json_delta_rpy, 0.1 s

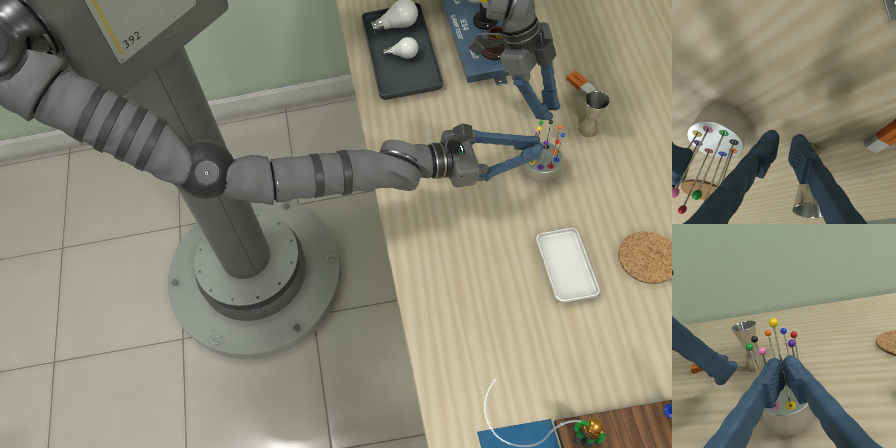R 675 323 81, 59 79 -16, 80 -60 0, 0. L 638 426 64, 42 3 -91, -9 100 -1, 12. Camera 1006 -392 1129, -41 31 -86, 74 66 -12

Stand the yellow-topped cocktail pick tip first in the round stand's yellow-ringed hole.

{}
